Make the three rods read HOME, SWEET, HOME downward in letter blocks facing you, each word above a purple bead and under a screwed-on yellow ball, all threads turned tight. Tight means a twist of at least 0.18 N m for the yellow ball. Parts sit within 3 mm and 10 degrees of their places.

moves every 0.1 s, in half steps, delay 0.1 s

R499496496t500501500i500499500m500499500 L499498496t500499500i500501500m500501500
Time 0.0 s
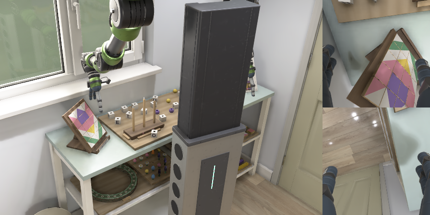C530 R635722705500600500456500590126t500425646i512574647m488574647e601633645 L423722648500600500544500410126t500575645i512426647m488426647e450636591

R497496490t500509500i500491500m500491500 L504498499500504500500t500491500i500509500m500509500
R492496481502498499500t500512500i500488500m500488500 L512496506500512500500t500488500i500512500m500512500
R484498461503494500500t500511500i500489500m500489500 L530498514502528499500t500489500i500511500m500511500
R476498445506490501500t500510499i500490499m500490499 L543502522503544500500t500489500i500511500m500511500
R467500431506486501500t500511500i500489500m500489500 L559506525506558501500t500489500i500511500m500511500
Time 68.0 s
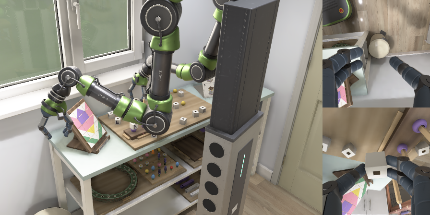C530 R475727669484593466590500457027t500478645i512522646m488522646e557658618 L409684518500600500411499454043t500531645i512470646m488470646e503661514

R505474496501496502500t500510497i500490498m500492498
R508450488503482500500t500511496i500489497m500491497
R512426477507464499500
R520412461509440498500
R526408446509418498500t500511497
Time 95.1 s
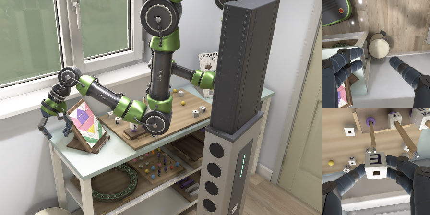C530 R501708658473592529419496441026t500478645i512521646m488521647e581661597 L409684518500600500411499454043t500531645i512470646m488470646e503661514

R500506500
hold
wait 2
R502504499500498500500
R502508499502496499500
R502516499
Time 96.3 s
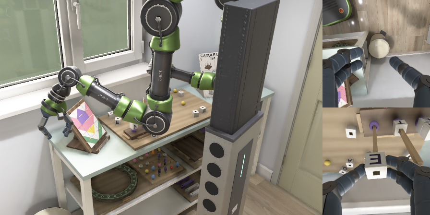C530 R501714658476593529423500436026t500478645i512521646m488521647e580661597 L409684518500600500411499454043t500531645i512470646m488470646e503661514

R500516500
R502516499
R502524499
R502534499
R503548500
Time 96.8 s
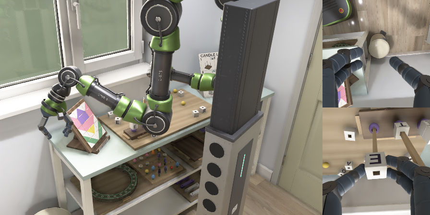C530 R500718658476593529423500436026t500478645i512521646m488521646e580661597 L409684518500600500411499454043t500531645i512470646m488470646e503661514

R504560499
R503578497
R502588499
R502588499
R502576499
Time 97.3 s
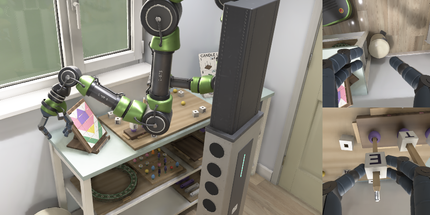C530 R500732658476593529423500436026t500478645i512521646m488521646e578661598 L409684518500600500411499454043t500531645i512470646m488470646e503661514

R503556497
R502538499
R502524499
R502518499
R502512499
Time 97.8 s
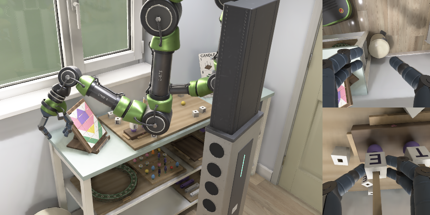C530 R500744658476593529423500436027t500478645i512521646m488521646e574661599 L409684518500600500411499454043t500531645i512470646m488470646e503661514

hold
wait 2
Rt500508498i500493498m500493498
R502498499500498500500t500503499i500498499m500498499
Rt500499500i500501500m500501500
R503494500t500498500i500502500m500502500
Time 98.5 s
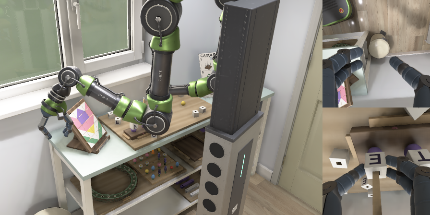C530 R500746658476593528424500436027t500477645i512521646m488521646e574661600 L409684518500600500411499454043t500531645i512470646m488470646e503661514

R503480500t500497500i500503500m500503500
R501460502i500503500m500503500
R499428508m500503500
R494400515t500499500i500502500m500503500
R492378525500498500500t500499500
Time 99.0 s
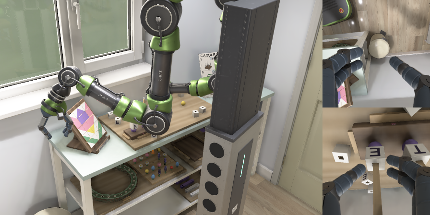C530 R500740659476593528424500435034t500474645i512525646m488525647e576661599 L409684518500600500411499454043t500531645i512470646m488470646e503661514

R488372530500494500500i500501500
R485380538500490500500t500499500
R481402544500488500500i500501500
R479452553499480498500
R475506561499472498500
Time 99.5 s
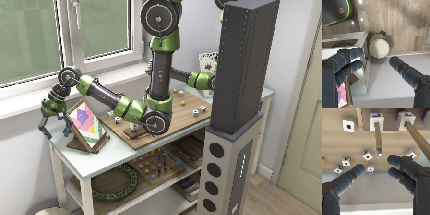C530 R497715666474593527427499431037t500472645i512526646m488527647e575661599 L409684518500600500411499454043t500531645i512470646m488470646e503661514

R474560570500466500500
R471590572500462500500
R471608575501460502500
R470612574501460502500
R473612568503462503500
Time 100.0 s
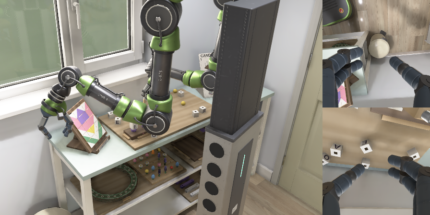C530 R491725680470593519446499416038t500472645i512527646m488527647e567661605 L409684518500600500411499454043t500531645i512470646m488470646e503661514

R477608560503466503500
R484588544503476503500
R489566527503484503500
R496536511
R500516503
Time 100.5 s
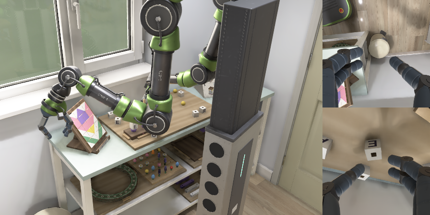C530 R485747692465593512466500406038t500472645i512527646m488527647e557658615 L409684518500600500411499454043t500531645i512470646m488470646e503661514

hold
R502498499500500500500
hold
hold
R500508500t500497500i500503500m500503500
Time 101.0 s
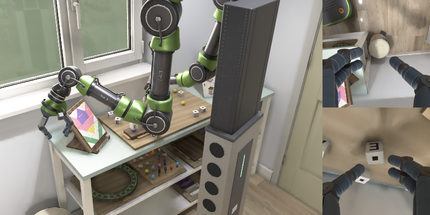C530 R485749693464593512468500405038t500472645i512527646m488527647e556658617 L409684518500600500411499454043t500531645i512470646m488470646e504661514

R500516500
R500526500
R500530500
R502530499
R502524499
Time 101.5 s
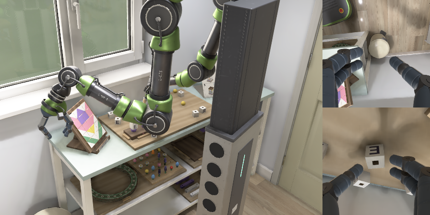C530 R485753693464593512468500405043t500470645i512530646m488530647e554657619 L409684518500600500411499454043t500531645i512470646m488470646e503661514

R503518497
R502512499
hold
hold
hold
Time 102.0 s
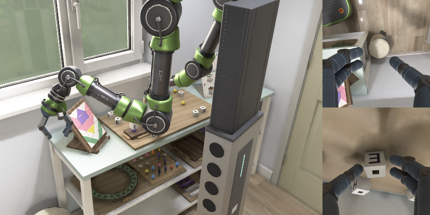C530 R485757693464593512468500405043t500469645i512530646m488530647e551656621 L409684518500600500411499454043t500531645i512470646m488470646e503661514

Rt500504500i500496500m500496500
R503500497i500495500m500495500
R503502497t500504500m500495500
Rt500504500i500495500m500495500
Rt500504500i500495500m500495500
R501496502t500500501i500500501m500499500
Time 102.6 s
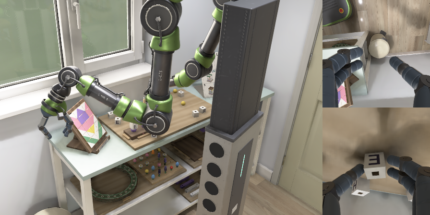C530 R485757693464593512468500405034t500474645i512525646m488525647e551656621 L409684518500600500411499454043t500531645i512470646m488470646e503661514

R503494500t500508498i500494499m500494499
R502490499t500517494i500488496m500487496
R502480496t500524490i500482493m500481493
R501466494500504500500t500519492i500484494m500483494
R501440486500510500500t500516494i500485495m500484495
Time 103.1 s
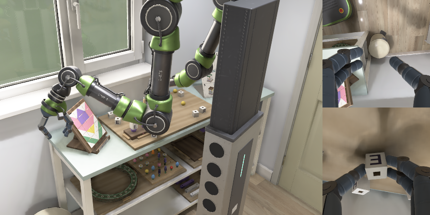C530 R485756693464593512468500405026t500479644i512522646m488521646e552656620 L409684518500600500411499454043t500531645i512470646m488470646e503661514

R503416475499516498500t500515495i500486496m500485495
R501396460499524498500
R501388450499532498500i500487496m500486495
R502384442499538498500t500514495
R502384439499540498500m500486496
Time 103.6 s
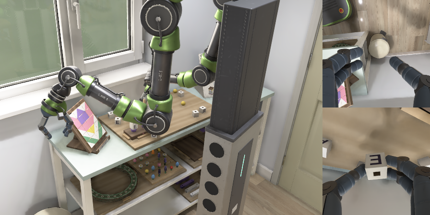C530 R485738687467593516455500410026t500478644i512522646m488521646e560659611 L409684518500600500411499454043t500531645i512470646m488470646e503661514

R502384439500540500500t500514496i500488496m500487496
R502388436500540500500
R503392431500536503500t500513496
R504402419500532503500
R504416407500524500500t500513496i500489497m500488496
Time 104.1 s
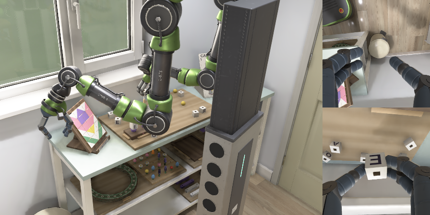C530 R486714674473593525432500427026t500478645i512521646m488521646e564660605 L409684518500600500411499454043t500531645i512470646m488470646e503661514

R504432397500518500500t500512496
R505456395i500490497
R506476405500506500500m500489497
R503494431
R502504458
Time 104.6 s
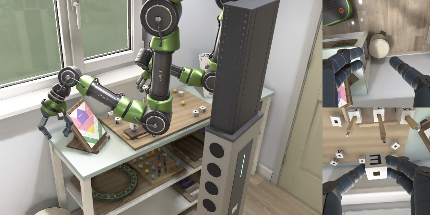C530 R487700653476593529423499436026t500478645i512521646m488521646e569661601 L409684518500600500411499454043t500531645i512470646m488470646e503661514

R502508480t500511497
hold
hold
hold
hold
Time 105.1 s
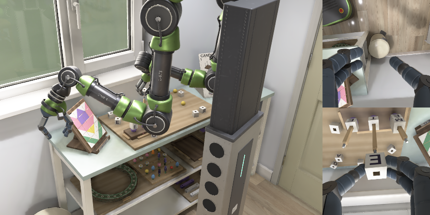C530 R487701647476593529423500437026t500478645i512521646m488521646e570661600 L409684518500600500411499454043t500531645i512470646m488470646e503661514

R502504499t500510497i500491498m500490497
R502508499i500492498
R502516499
R503518500m500491497
R503522500
R503522500
